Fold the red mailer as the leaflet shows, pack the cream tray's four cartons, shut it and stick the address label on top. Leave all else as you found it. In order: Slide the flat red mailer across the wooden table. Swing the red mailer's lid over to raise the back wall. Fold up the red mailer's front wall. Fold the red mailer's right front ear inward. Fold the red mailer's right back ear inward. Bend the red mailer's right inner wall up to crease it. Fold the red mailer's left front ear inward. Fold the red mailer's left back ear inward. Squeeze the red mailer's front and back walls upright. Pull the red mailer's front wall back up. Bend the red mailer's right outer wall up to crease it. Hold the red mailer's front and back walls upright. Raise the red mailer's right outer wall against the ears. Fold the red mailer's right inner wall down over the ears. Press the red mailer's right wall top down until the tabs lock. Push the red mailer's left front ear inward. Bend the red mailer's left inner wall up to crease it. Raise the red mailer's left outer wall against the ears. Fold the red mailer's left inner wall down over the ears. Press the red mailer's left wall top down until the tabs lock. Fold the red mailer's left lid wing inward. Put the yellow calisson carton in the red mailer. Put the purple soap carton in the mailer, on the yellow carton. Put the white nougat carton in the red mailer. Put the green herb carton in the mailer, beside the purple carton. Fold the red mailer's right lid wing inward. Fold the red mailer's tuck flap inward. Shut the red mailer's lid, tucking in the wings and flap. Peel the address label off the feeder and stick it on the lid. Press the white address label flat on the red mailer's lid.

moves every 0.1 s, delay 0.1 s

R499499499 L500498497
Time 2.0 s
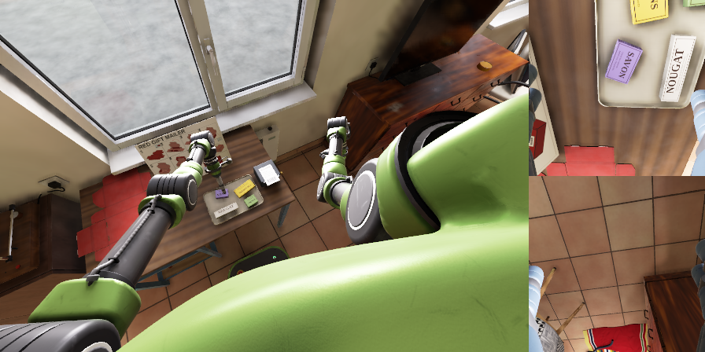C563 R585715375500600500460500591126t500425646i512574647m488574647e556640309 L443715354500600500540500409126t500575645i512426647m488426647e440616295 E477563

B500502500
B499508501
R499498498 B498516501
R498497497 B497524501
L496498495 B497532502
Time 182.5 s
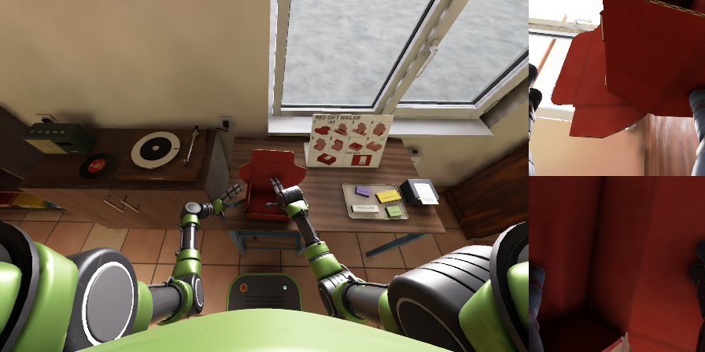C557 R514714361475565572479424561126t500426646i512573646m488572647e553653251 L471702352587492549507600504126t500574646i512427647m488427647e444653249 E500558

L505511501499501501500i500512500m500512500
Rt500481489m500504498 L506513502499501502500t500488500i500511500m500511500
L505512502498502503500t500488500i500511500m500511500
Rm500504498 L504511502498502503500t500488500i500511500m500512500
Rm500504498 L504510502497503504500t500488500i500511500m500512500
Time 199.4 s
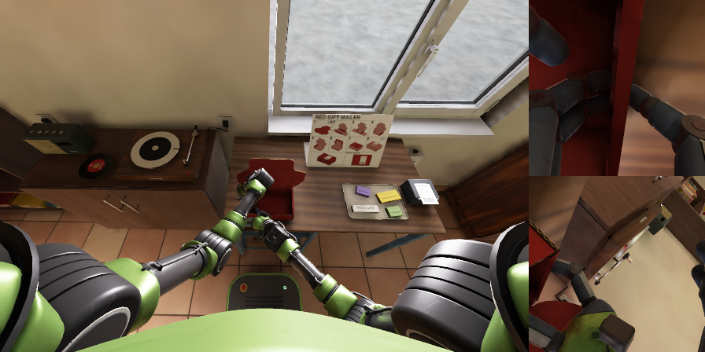C557 R473701328416531544447437443126t500403632i512574647m488574646e566651231 L478723352498600500400498504012t500515644i512486646m488487646e460645275 E500558

R532483485498502500500t500521513 Lt500517501i500483500m500483500
R539484477496506500500t500515508 Lt500524501i500476500m500476500
R543482468494510499500 L499494498500500498500t500528500i500472500m500472500
R546480462492514499500 L498486498500500496500t500528500i500472500m500472500
R551478463490518500500 L497475497500500492500t500519500
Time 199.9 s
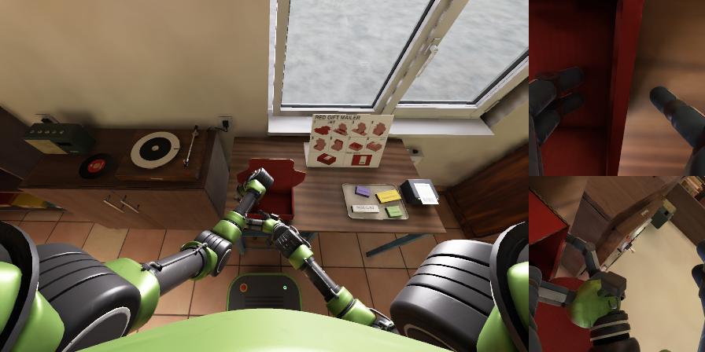C557 R488695320420535548443434452126t500424645i512574647m488574646e576647219 L478721352499600500400499504074t500546646i512456647m488456647e459646275 E500558

R556477468489522501500 L496467496500500490500
R562481485487526502500 L494461496501499487500
R567488507483529503500 L492458496502498484500
R567495530480530506500 L488458498505496481500m500499500
R562499549477530511500 L485459500508493478500
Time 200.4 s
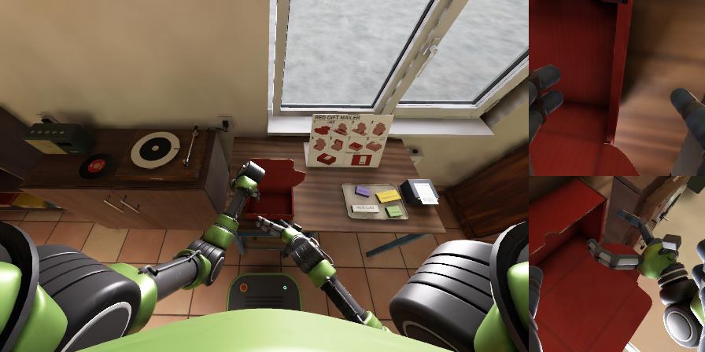C557 R512689317438544565434426487126t500425645i512574647m488574646e578640205 L476707351517599502401517502094t500556646i512445647m488445647e453649269 E500558

R553500562475528515500 L480458504510490475500
R540500573475527520500 L474454512511484470500
R528501577476525522500 L469451523511479466500
R516504572479522521500 L468453533511475463500
R509508561483517517500 L472459540511474462500
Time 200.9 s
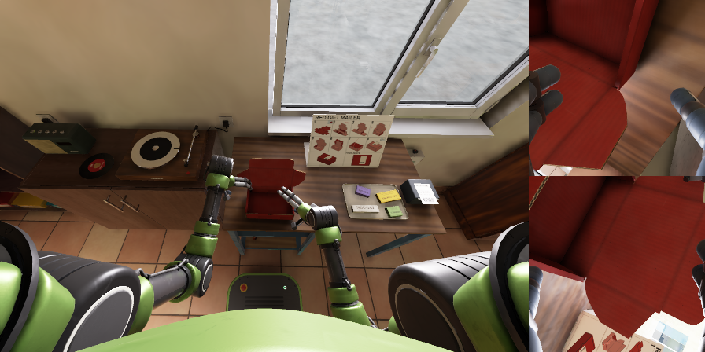C557 R528690343450552569457416533126t500425645i512574647m488574646e557651225 L468689357551583523417555487095t500557646i512445647m488445647e446651262 E500558

R505514544489511510500 L479468544511474462500
R503518529 L486477546511476463500
R501519515 L492487546510478466500
R500517507499501500500 L495495543509482471500
R498514504496500498500 L498501537507486477500
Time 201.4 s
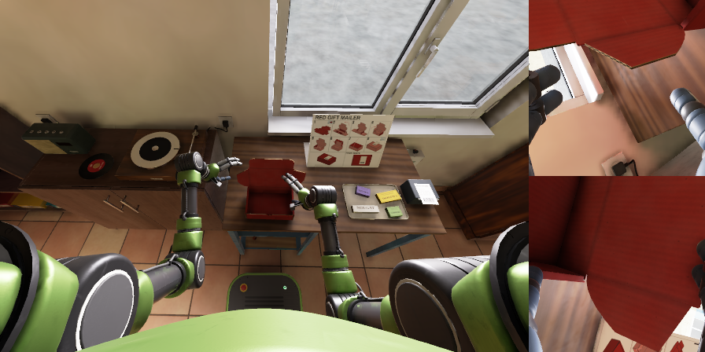C557 R529696356452555568469416545126t500426646i512574647m488574646e555653239 L462680375571548552458588477095t500557646i512445647m488445647e442650265 E500558

R497514504492500495500 L499503529505490483500
R494515509487500491500 L500504519
R491517512482500487500t500494498 L500503510501496495500
R490518514479500485500t500491497
R490519514479500485500t500489496
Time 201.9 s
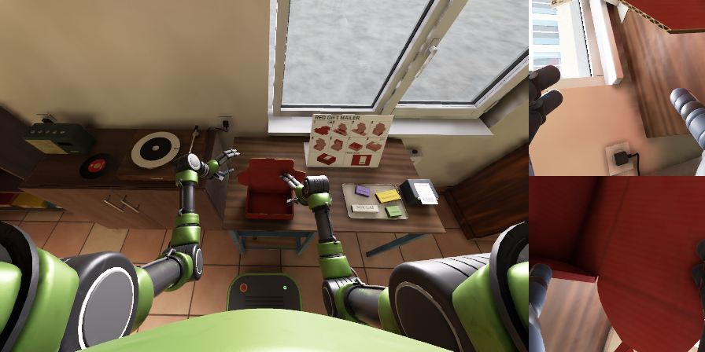C557 R527699359461573556458432560125t500432648i512574647m488574646e554652253 L462681384572534560474594478095t500557646i512445647m488445647e440649269 E500558

R491519512482500487500t500488495
R494518508486500491500t500487495
R497515504492499495500t500487494
hold
Rt500488494 L501499499
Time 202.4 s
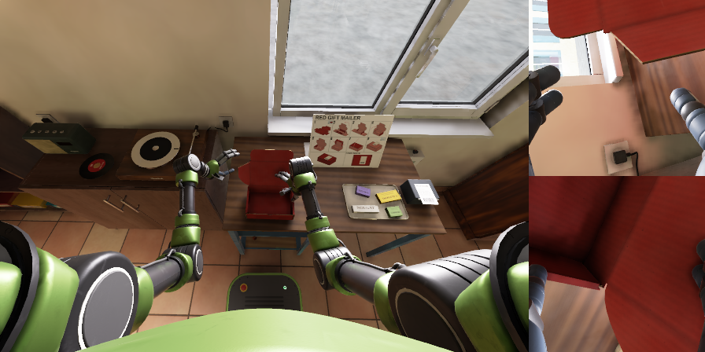C557 R525702362472588540450452572126t500427647i512574647m488574646e550650268 L462681383572534561474594478095t500557646i512445647m488445647e441649268 E500558

Rt500488494m500500501
hold
Rt500487494
Rt500487493
hold
R502510496t500486493 L502500501
Rt500486493m500500499
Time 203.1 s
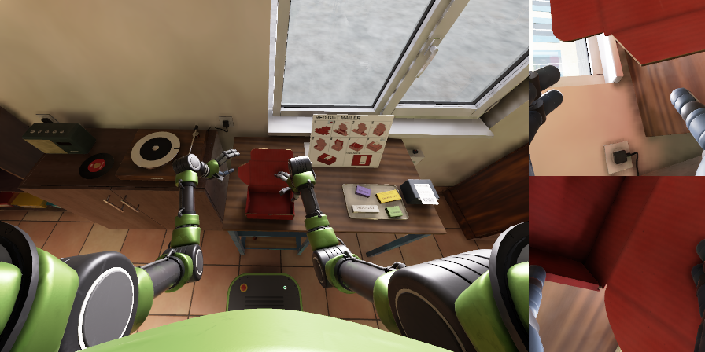C557 R525702362472587540450452571126t500427646i512574647m488574647e550650268 L462681383572534561474594478095t500557646i512445647m488445647e441649268 E500558

hold
Rt500486493 L502499500
hold
Rt500485493m500501500
hold
hold
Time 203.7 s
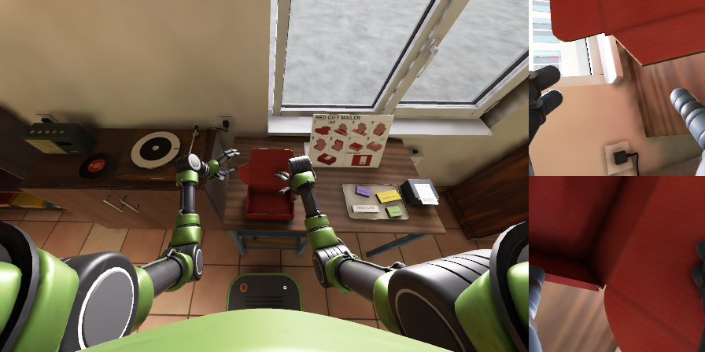C557 R525702362472587540450451571126t500426646i512574647m488573647e550649268 L462681384572534561474594478095t500557646i512445647m488445647e441649269 E500558

Rt500485492 L508500500500501500500
L517501501
Rt500484491m500502499 L526499498
L532496492
L532491482
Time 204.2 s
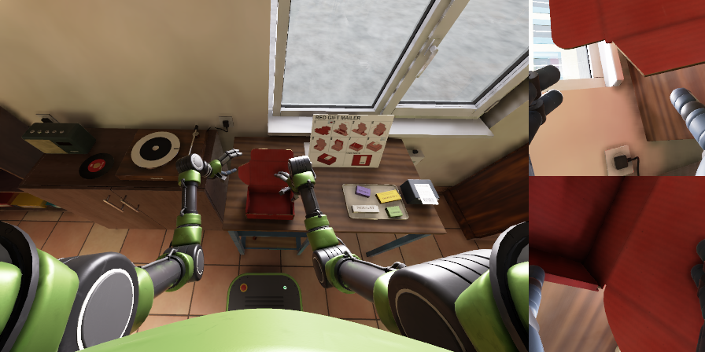C557 R525702362472587540449451571126t500426646i512574647m488573647e550649268 L467681384572534560474594478095t500557646i512445647m488445647e442649268 E500558

Rm500502499 L530487473
L531486471
L536488474500501500500
L539492482
Rm500502500 L539497491
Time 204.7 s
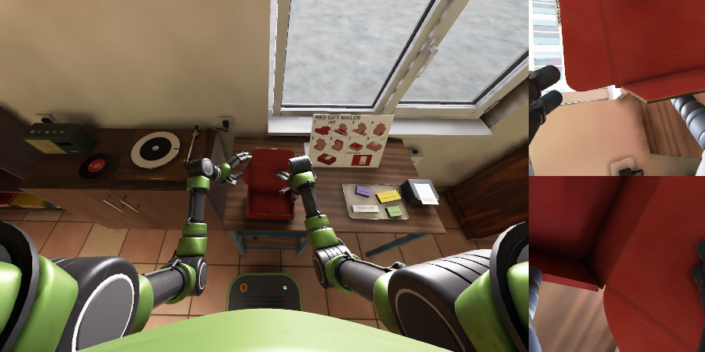C557 R525702362472587540449451571126t500423644i512574647m488574646e550650268 L481676374572534560473594478095t500557646i512445647m488445647e445651259 E500558

Rt500487493 L536501499
Rt500488494 L531503505
L522503506
Rt500490495 L513502504t500499500
Rt500492496
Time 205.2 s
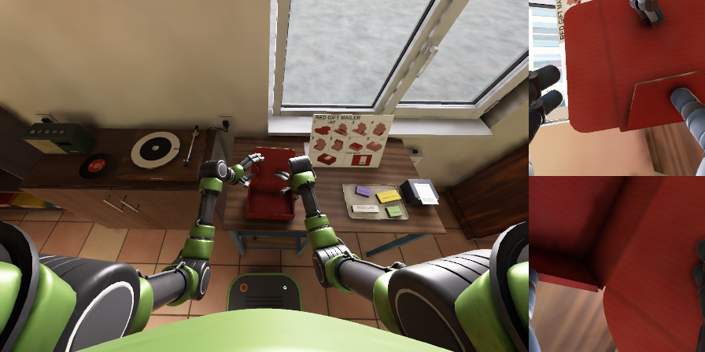C557 R525702362472588539449452571126t500420643i512574647m488575647e550649269 L491677375573535560473594478095t500557646i512445647m488445647e447651260 E500558

Rt500494497m500499500
Rt500495497m500499500
Rt500496498
Rt500497498
Rt500498499
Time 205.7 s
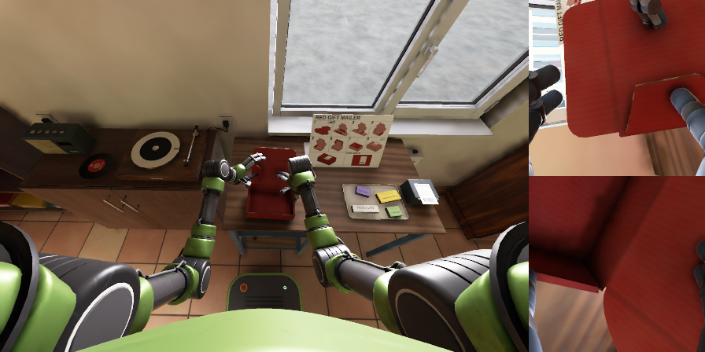C557 R525702362473588539449453572126t500420644i512574647m488576646e550649269 L492677375573535559473594478095t500557645i512445647m488445647e447651261 E500558

Rt500499499m500498501
Rt500500499
L496499498
Rt500501500m500498501 L488497495t500499500
L475496494
Rt500501501m500498500 L462496495
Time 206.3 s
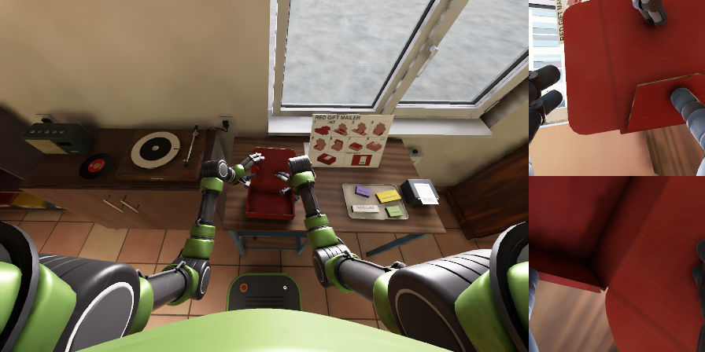C557 R525703362473588538449453572126t500422644i512574647m488574647e550649269 L489676374573535559473594478095t500557645i512445647m488445647e446651260 E500558

Rt500501501 L454498499t500499500
Rt500501501 L450500503
Rt500502501 L454501504
L461500502t500501500
Rt500502501 L473500500
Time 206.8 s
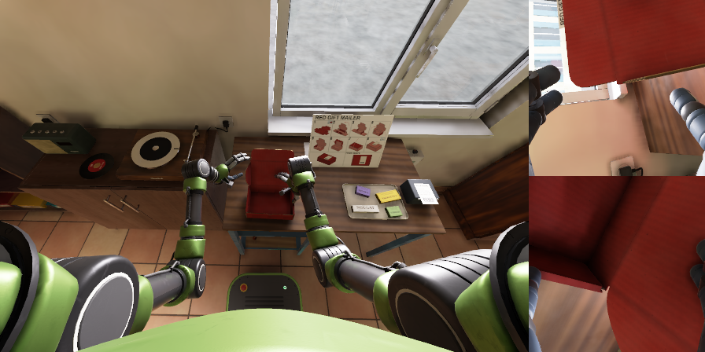C557 R525703361473589538449453572126t500424645i512574647m488573647e550649269 L471676375573534559474594478094t500556645i512445647m488445647e443651260 E500558

Rm500501500 L485499499
hold
hold
Rm500501500
Rt500502502m500502500
Lt500501500i500498500m500498500
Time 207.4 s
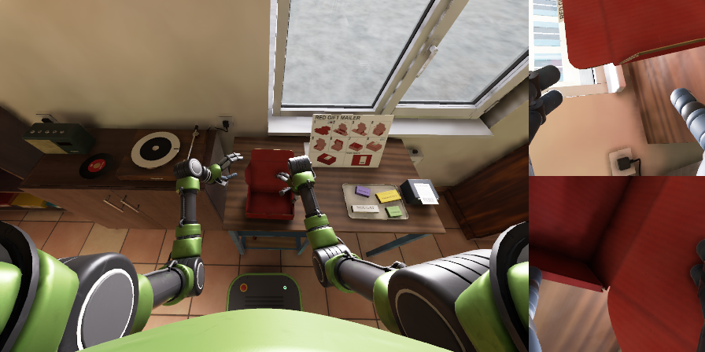C557 R525703361473589538449454572126t500424645i512574647m488573647e550649269 L467676374573534560474594478095t500557645i512445647m488445647e443651260 E500558

R501507499507501504500m500502499 L496501498500499501500t500510500i500490500m500490500
R503504497510501507500t500502501 L490503494499498502500t500518500i500482500m500482500
R505501493516501511500 L479506488498497504500t500516500i500485500m500485500
R508498490522501515500t500503501m500503499 L470508482496496505500i500490500m500490500
R508495489525501517500m500503499 L459511476495495507500m500497500
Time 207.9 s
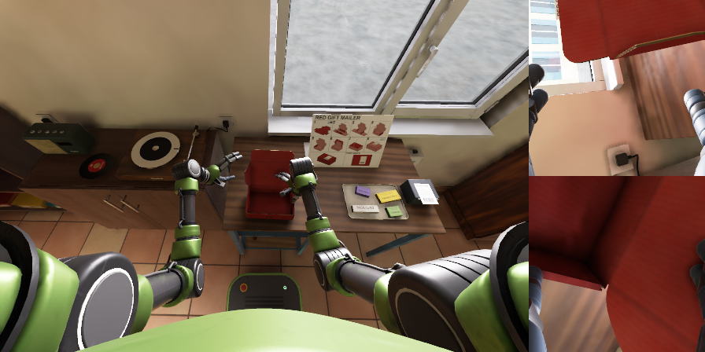C557 R526701360469585544452447570126t500424646i512574647m488573647e552651262 L463677372571537560472593477126t500574646i512428647m488428647e443652258 E500558

R508494489525501516500t500503500 L452512472493493508500i500499500
R508489489521500513500 L449514472493493508500
R507483489516500510500m500499500 L452513473492493507500
R507477486512500508500 L459512477493494506500
R509474480509500506500t500498500 L467509481495495505500
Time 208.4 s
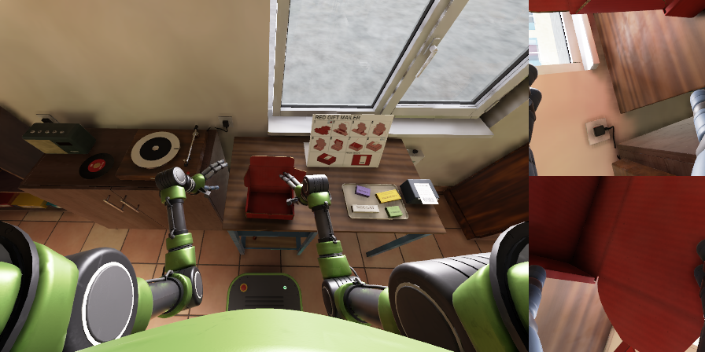C557 R529696356457566562463425554126t500428646i512574647m488575646e555653244 L444682362561548562466588466126t500575645i512426647m488426647e442652251 E500558

R508480480507500504500t500497499 L478505486
R506487486 L488502491498498502500
hold
hold
hold
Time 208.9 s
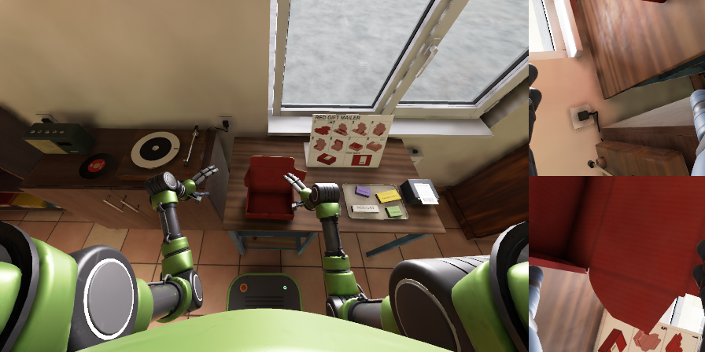C557 R531690352455559567467419549126t500425645i512574647m488574646e555652238 L437684358557553563464585461126t500575645i512426647m488426647e442652250 E500558

R500500499
hold
hold
hold
R500501498 L499500498
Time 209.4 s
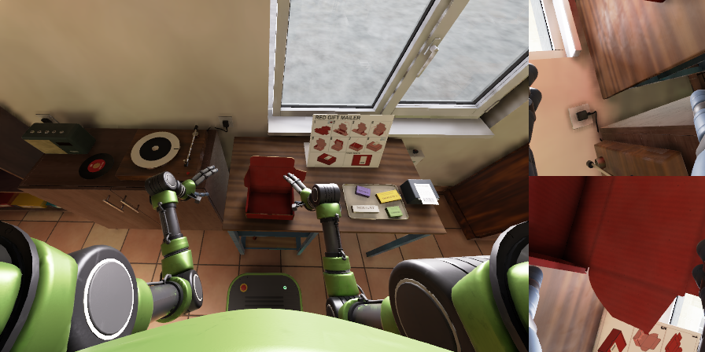C557 R531690351455559567467419549126t500425645i512574647m488574646e555652237 L437684358557553562464585461126t500575645i512426647m488426647e442652250 E500558

hold
hold
hold
hold
R501499499 B500494500
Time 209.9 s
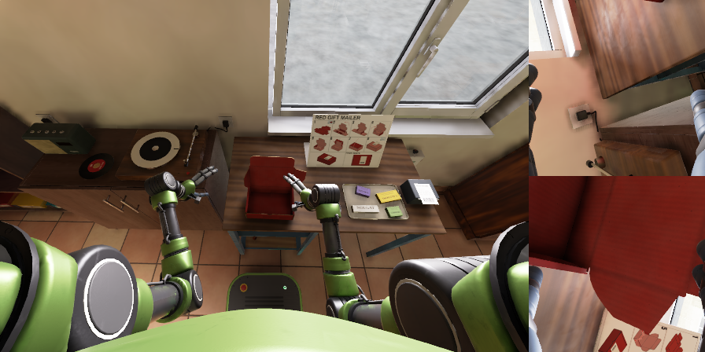C557 R531690351455559567467419549126t500425645i512574647m488574646e556652237 L437684357557553562464585461126t500575645i512426647m488426647e442652250 E500558

B500480500
B500465500
B499458500
B499463500
B500477500
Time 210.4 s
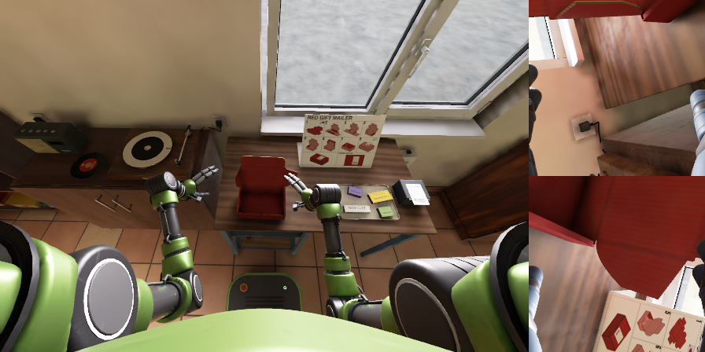C557 R531690351454559567467419549126t500425645i512574647m488574646e554652236 L437684357557553562464584461126t500575645i512426647m488426647e441652249 E500558

hold
hold
hold
hold
hold
